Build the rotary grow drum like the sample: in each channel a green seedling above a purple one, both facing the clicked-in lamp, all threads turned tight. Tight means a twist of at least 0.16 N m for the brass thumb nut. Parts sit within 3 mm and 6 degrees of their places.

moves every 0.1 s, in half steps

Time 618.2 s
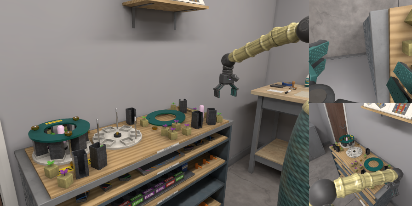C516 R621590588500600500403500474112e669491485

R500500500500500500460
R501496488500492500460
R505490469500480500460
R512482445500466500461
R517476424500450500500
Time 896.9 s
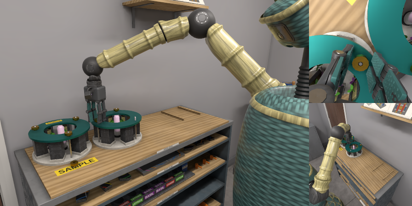C516 R437586483500600500406500533038e550486480

R500500500500380500500
R500500500500380500500e509534570
R500500500500382500500
R500502500500384500500e504538560
R501500498498386499500
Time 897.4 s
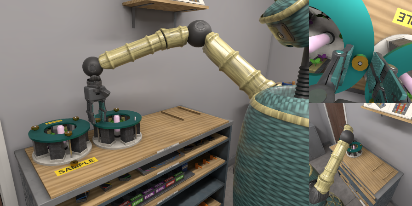C516 R437587483500600500429500429038e552495498

R501500498500386500500e503542551
R500500500500388500500
R500500500500388500500e499540543
R498500499500392500500
R500502500500392500500e499540536
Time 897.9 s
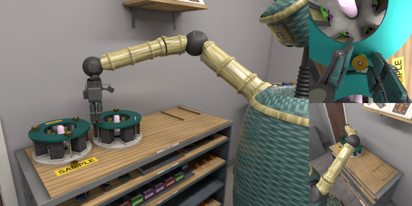C516 R437587483500600500526500403038e553505510

R501500498500392500500
R500500500500392500500e498538530
R500500500500392500500
R501500498500394500500e497536525
R501500498500392500500
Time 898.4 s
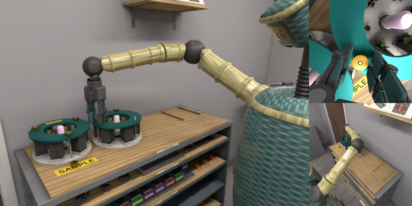C516 R437587483500600500593500462038e552516518

R500500500500392500500e495536521
R498500499500394500500
R498502499500396500500e496532517
R501500498500398500500
R500500500500396500500e497532515
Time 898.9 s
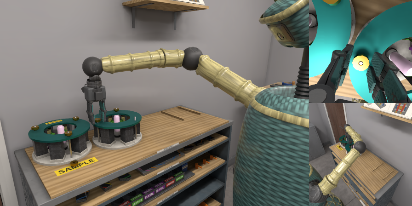C516 R437587483500600500576500565038e551524523

R500498500500396500500
R500500500500398500500e495530514
R501498498500400500481
R501502498500432500500
R500500500500472500500
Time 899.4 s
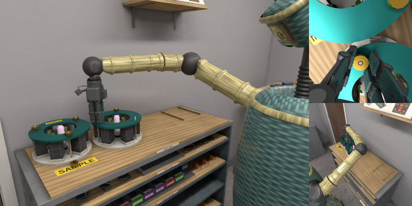C516 R437587484500600500507500600025e550531526

hold
R500500497500504500500
R500500497500536500492e500498497
R500500497500576500500
R500500497500598500500e504478491
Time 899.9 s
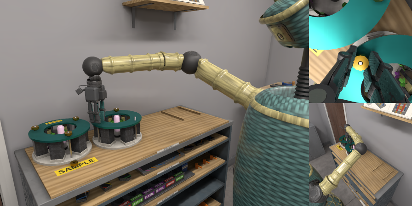C516 R437587484500600500543500590025e550529525

R501500498500604500500
R500500500500604500500e505472489
R501500498500604500500
R501500498500604500500e503472485
R500500497500606500500
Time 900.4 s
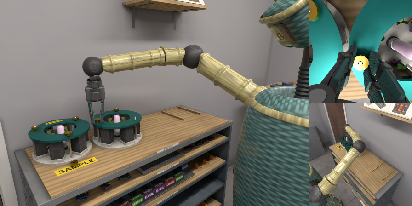C516 R437587483500600500599500515025e551521522

R500500497500606500500e503470482
R500500497500608500500
R501500498500608500500e502468480
R501500498500608500500
R501500498500608500500e501466474
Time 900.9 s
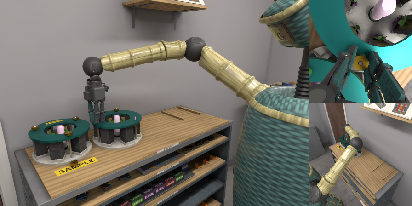C516 R437587483499600500565500424025e552512516

R501500498500608500500
R501500498500608500500e500464468
R501500498500608500500
R501500498498610499500e498462462
R500500497498612499500e496464460
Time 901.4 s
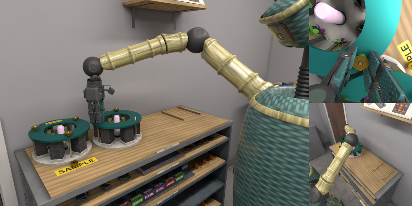C516 R437587483499600500467500405025e553502507

R500500497500612500500
R501500498500612500500e496464453
R501500498500616500500
R501500498500618500500e493466444
R500500497500618500500
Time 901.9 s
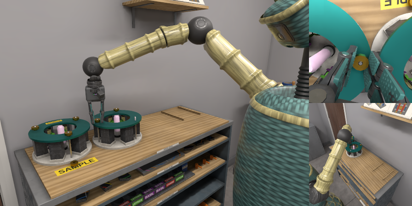C516 R437587483499600500401499485025e552492493

R500500497500618500500e490468434
R500500497500618500500
R500500497500620500500e486474429
R500500497501620498500
R500500497500618500500
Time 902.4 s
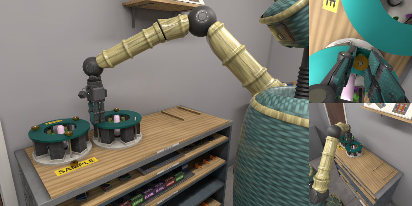C516 R437587483499600500444500583025e549484474

R500500497500618500500e483486424
R500500497500612500500
R501500498500574500500
hold
R500500497498504499500
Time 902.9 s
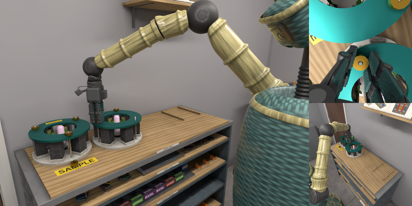C516 R437587483499600500507500600025e546482459

hold
hold
R500500497500500500513
hold
hold
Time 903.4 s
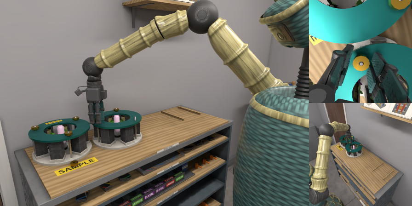C516 R437587483499600500508500600038e546482459

hold
R502500501500492500500
R502500501500454500500e508502537
R500500500500408500500
R500500503500386500500e517512580
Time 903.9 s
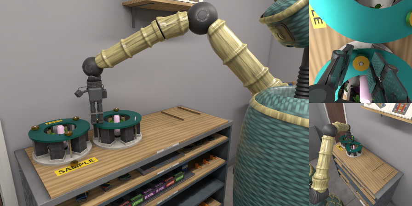C516 R437587483500600500462500592038e548482466

R500500500500382500500
R498498499500382500500e513522578
R500500500500382500500
R502500501498382499500e511530574
R500500500498380499500
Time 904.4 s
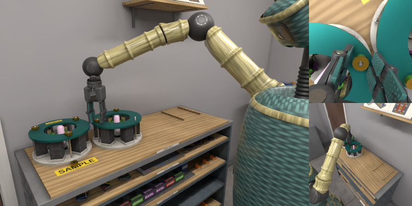C516 R437587483500600500400500506038e551488486

R500500500500380500500e507536566
R500500497500382500500
R500500500500384500500e506540558
R500502500500388500500
R500502500500388500500e501540550
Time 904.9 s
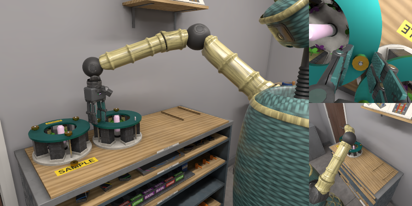C516 R437587483500600500449500414038e552498502

R500500497500386500500
R500500500500388500500e500540542
R500500500500392500500
R500500500500392500500e500540534
R501500498500392500500
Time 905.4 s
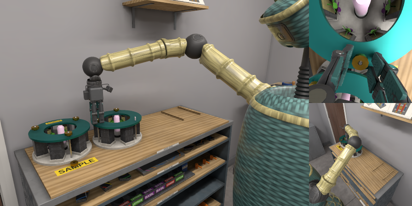C516 R437587483500600500549500413038e552509513

R500500500500392500500e496538529
R500500500500392500500
R500502497500394500500e495536524
R501500498500392500500
R500500500500392500500e498534520
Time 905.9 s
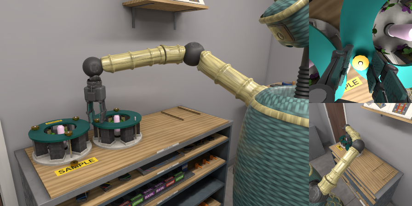C516 R437587484500600500600500496038e552518520

R500500500500394500500
R498500499500396500500e494534515
R500500500500396500500
R500500500500398500500e495530514
R501500498500398500500
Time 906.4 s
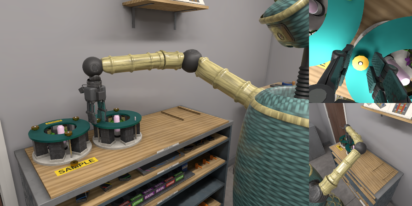C516 R437587483500600500559500581038e551527525

R501500498500398500500e495528511
R500500500500404500481
R500500500500440500500
R500500500500478500500
hold
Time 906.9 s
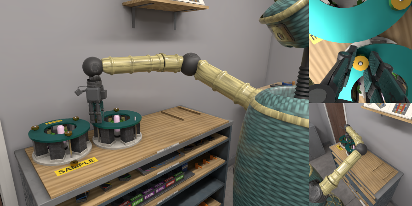C516 R437587484500600499506501600025e550531526

R501500498500508500500
R501500498500544500492e500494497
R501500498500582500500
R501500498501600498500e503476490
R501500498501604498500
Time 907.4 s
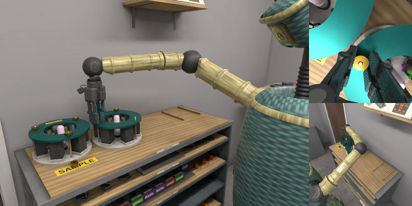C516 R437587484500600499562500578025e551528525

R501500498500604500500e502472487
R501500498500604500500
R501500498500604500500e502470484
R501500498501606498500e502472484
R501500498500608500500
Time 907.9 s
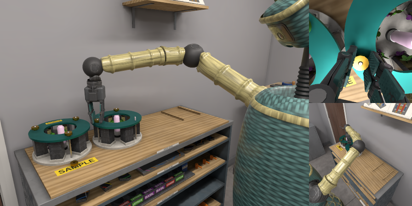C516 R437587484499600500600500491025e552520521

R501500498500610500500e502466480
R501500498500608497500
R501500498500608500500e501466474
R501500498500608500500
R501500498498608499500e499464470
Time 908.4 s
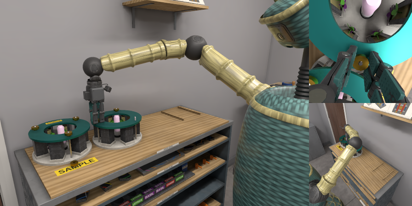C516 R437587483499600500544500410025e553511515

R500500497500608500500e499466470
R500500497500608500500
R501500498498610499500e498462462
R501500498498612499500e496464460
R501500498500614500500
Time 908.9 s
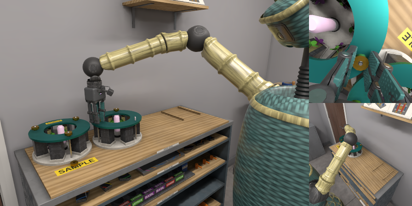C516 R437587483499600500445500417025e553500505

R501500498500614500500e495464452
R500500497498616499500
R501500498498618499500e493464444
R501500498500618500500e493466441
R500500497501618498500
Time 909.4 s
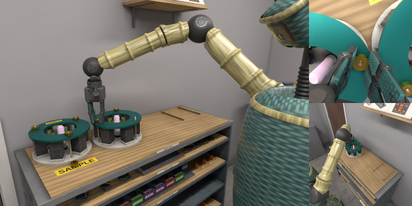C516 R437587483499600499401500512025e552490490

R500500497501620498500e488470430
R500500497501620498500
R501500498501618498500e486476426
R501500498501618498500
R501500498501618498500e482486421
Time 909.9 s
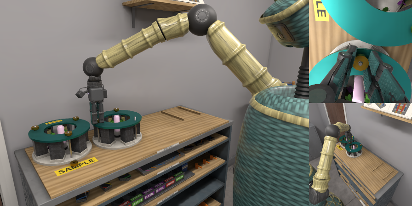C516 R437587483499600500467500595025e549483471

R501500498501608498500
R500500497500566500500
hold
hold
hold
hold
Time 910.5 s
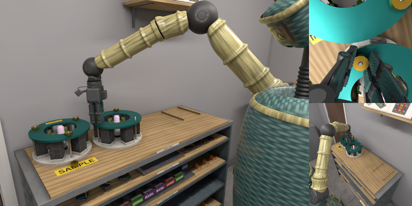C516 R437587483499600500506500600025e546482461

R501498498500502500514
hold
hold
R500500500
hold
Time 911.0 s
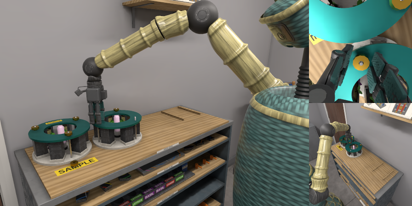C516 R437587483499600500507500600039e547482461

hold
hold
R500476500
R500454500
R501436496500490500500
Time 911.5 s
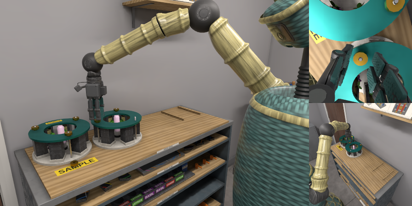C516 R437580483499600500506500600039e548481460

R497434490500476500500
R493454485500454500500
R489478477499436502500
R490492473499426502500e507506539
R490492473499424502500e504510542
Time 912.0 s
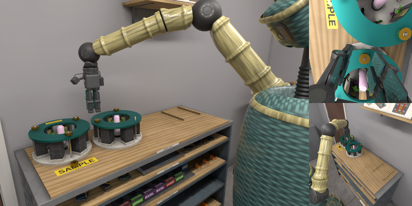C516 R435572477499600499454500589039e551479465

R490492476499424502500e501512540
R489494475499426502500e499514539
R490496473499426502500e498516538
R490496473497424500500e495520535
R490494473497424500500e493522534
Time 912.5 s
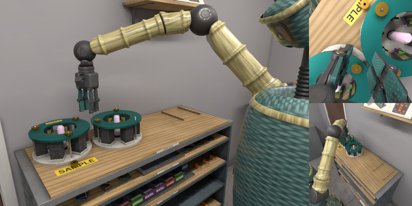C516 R432570470499600497407500537039e551483475

R490496473497424500511e490522532
R490496473499424502500e488524531
R491498474500426500500e486526527
R491498474498426499500e484528523
R490496473498424499500e481528521
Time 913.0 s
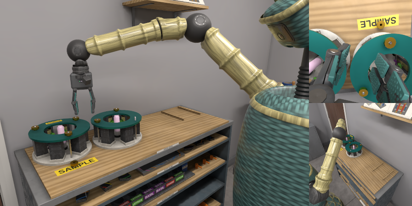C516 R430569463501600496406500467050e547490482

R489494475497424500500
R490496473498424499500
R490496473498424499500
R490496473498424499500e477530508
R491496474498426499500e477530508
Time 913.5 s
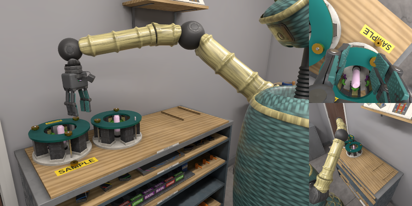C516 R427568456505600497451500413050e542497485

R490498476500426497500e477528501
R490496473500424497500e476524495
R490496473501424498500e479522495
R490496473500424500500
R491496474500426497500
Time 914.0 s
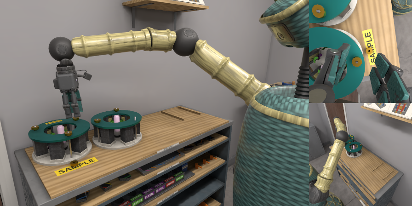C516 R424567449507600501521500402050e536504484

R490496473501426498500
R490498473501424498500e483518493
R490496473501424498500e483522496
R490496476501426498500
R490498476501426498500
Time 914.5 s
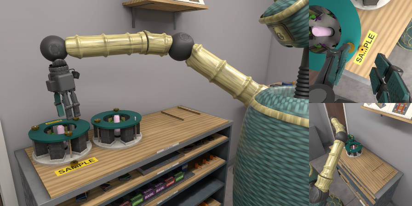C516 R422566442506600507580500440050e531508481

R491500474500426500500
R490502476502428501500e492514501
R491504479502430501500e490516503
R493510478503432500500e492514504
R495514479503432500500e493514507
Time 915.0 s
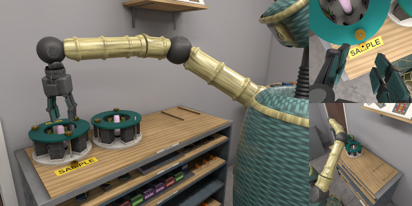C516 R419567437500599511600500496050e528512481

R495520479500434500500e495516511
R496530485500438500500e496520517
R503550492502450501500e498526528
R507570500502462501500
R511580508500480500500
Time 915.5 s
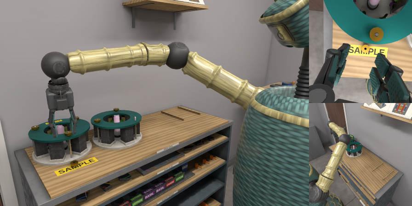C516 R420581434494599511588500548050e527518487

R514584512e501530533
R515584513e500532532
R514580515e501532530
R512564511
R508542506
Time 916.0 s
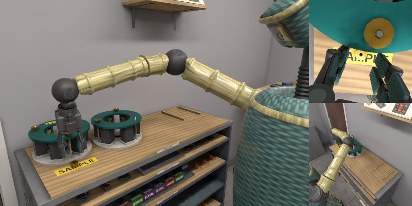C516 R423601437494599511587500549050e527526494

R504520501
R502504501
hold
hold
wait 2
R501514498
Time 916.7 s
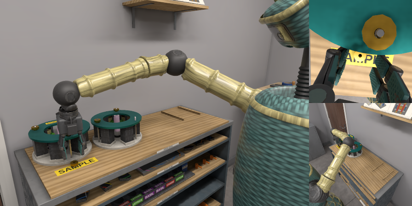C516 R423602437494599511587500548050e527526495

R501530498
R500542500e493522507
R500544500e493524507
R500538500e494522505
R500524500e496512502
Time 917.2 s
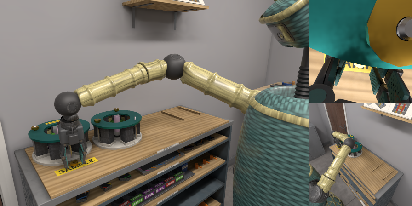C516 R423613437494599511587500548050e525531496

R500510500
hold
hold
R500500500500500500469
hold
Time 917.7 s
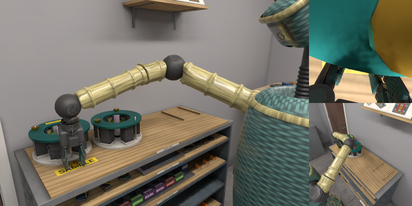C516 R423614437494599511587500548038e525532496

hold
hold
hold
hold
R500500500500500500492
hold
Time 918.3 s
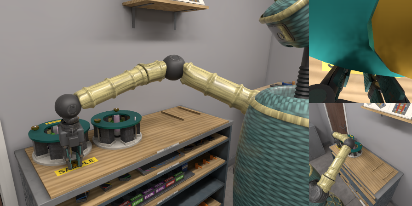C516 R423614437494599511587500548025e525532496

hold
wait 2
R499480494
R498454489500498500500
R500422483500496500500e509466487
R504400483500494500500e514460490
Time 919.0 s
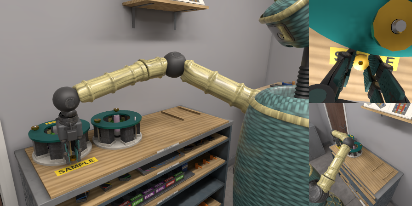C516 R423605435494599510587500550025e526527494

R516390494500486500500e524454500
R527390510500476500500e537452517
R547410534500466500500e551462546
R564436555500456500500e564476572
R574466572500452497500e574492589
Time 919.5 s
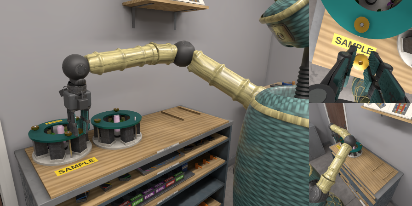C516 R433579441490599509571501570025e538516503

R579486578500450497500e577506596
R578496580500448497500e581516597
R578496580500448497500e583522591
R580496581501448498500e586524586
R580496581501448498500e589526582
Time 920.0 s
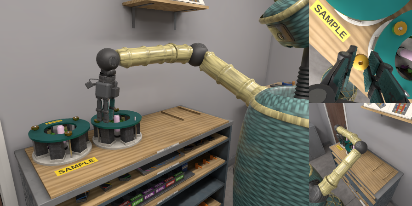C516 R454576463488599504530500595025e560520528

R580496581500448497500e591530576
R577498579500450497500e589532568
R573502574500454500500e585534560
R567504567501458498500e578534553
R557510558500462497500e566534542
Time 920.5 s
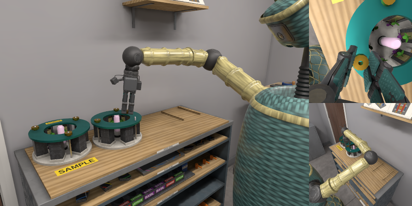C516 R474576483487599498485500599025e584528547

R544518546500470497500e551530531
R526526528501482498500
R512524511500492500500
R504516501
hold
